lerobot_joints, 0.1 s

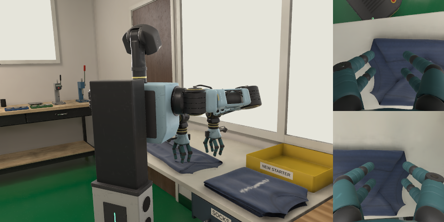R joints 91 44 -111 97 -92 70 0, 482 -194 68, 0 0 -100, -60 -80 0, 51, tips 18 -33 131, 19 33 131, -19 34 131, -19 -33 131. L joints 92 0 -112 101 -92 69 154, 322 -71 68, 0 0 -100, 60 80 0, 50, tips 19 33 131, 19 -33 131, -19 -33 131, -19 33 131. Torso joints 713. Base. Camera -876 -578 532, 89 44 -16, 44 -90 -3
{"right_j1.pos": 91.1, "right_j2.pos": 43.5, "right_j3.pos": -110.9, "right_j4.pos": 96.8, "right_j5.pos": -91.7, "right_j6.pos": 69.7, "right_j7.pos": 0.4, "right_grip.pos": 45, "right_thumb_x.pos": 18.3, "right_thumb_y.pos": -33.3, "right_thumb_z.pos": 131.0, "right_index_x.pos": 18.6, "right_index_y.pos": 33.4, "right_index_z.pos": 131.4, "right_middle_x.pos": -18.6, "right_middle_y.pos": 33.8, "right_middle_z.pos": 131.1, "right_ring_x.pos": -18.6, "right_ring_y.pos": -33.5, "right_ring_z.pos": 131.1, "left_j1.pos": 92.3, "left_j2.pos": 0.4, "left_j3.pos": -111.6, "left_j4.pos": 101.4, "left_j5.pos": -92.2, "left_j6.pos": 68.5, "left_j7.pos": 154.0, "left_grip.pos": 45, "left_thumb_x.pos": 18.7, "left_thumb_y.pos": 33.4, "left_thumb_z.pos": 130.8, "left_index_x.pos": 18.6, "left_index_y.pos": -32.9, "left_index_z.pos": 130.8, "left_middle_x.pos": -18.6, "left_middle_y.pos": -33.2, "left_middle_z.pos": 131.0, "left_ring_x.pos": -18.6, "left_ring_y.pos": 33.3, "left_ring_z.pos": 130.7, "t1.pos": 713.0, "forward.pos": 0.0, "left.pos": 0.0, "turn_left.pos": 0.0}

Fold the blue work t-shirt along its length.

{"right_j1.pos": 90.5, "right_j2.pos": 43.5, "right_j3.pos": -111.2, "right_j4.pos": 96.6, "right_j5.pos": -92.1, "right_j6.pos": 69.1, "right_j7.pos": 0.4, "right_grip.pos": 45, "right_thumb_x.pos": 18.3, "right_thumb_y.pos": -34.0, "right_thumb_z.pos": 131.0, "right_index_x.pos": 18.6, "right_index_y.pos": 33.8, "right_index_z.pos": 131.3, "right_middle_x.pos": -18.6, "right_middle_y.pos": 33.5, "right_middle_z.pos": 131.1, "right_ring_x.pos": -18.6, "right_ring_y.pos": -33.1, "right_ring_z.pos": 131.1, "left_j1.pos": 91.7, "left_j2.pos": 0.0, "left_j3.pos": -112.1, "left_j4.pos": 100.7, "left_j5.pos": -92.6, "left_j6.pos": 68.1, "left_j7.pos": 154.0, "left_grip.pos": 45, "left_thumb_x.pos": 18.7, "left_thumb_y.pos": 33.6, "left_thumb_z.pos": 130.8, "left_index_x.pos": 18.6, "left_index_y.pos": -33.2, "left_index_z.pos": 130.8, "left_middle_x.pos": -18.6, "left_middle_y.pos": -33.5, "left_middle_z.pos": 131.1, "left_ring_x.pos": -18.6, "left_ring_y.pos": 33.6, "left_ring_z.pos": 130.8, "t1.pos": 713.0, "forward.pos": 0.1, "left.pos": 0.1, "turn_left.pos": 0.0}
